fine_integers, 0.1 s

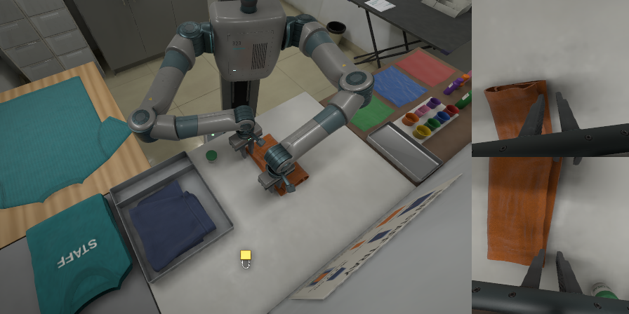R 478 -57 844, -6 11 -99, 42 -90 -13, 26. L 655 24 844, -5 12 -99, 42 -90 -13, 26. Base. Camera 1015 -195 1715, -51 8 -85, 14 99 1
47819,-5705,84368,-29455,-6620,536,2581,65504,2433,84448,-29430,-6513,388,2552,0,0,0

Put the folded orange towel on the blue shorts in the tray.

47817,-6003,84897,-29506,-6628,560,2581,65530,2238,85056,-29463,-6529,341,2552,-2,22,3
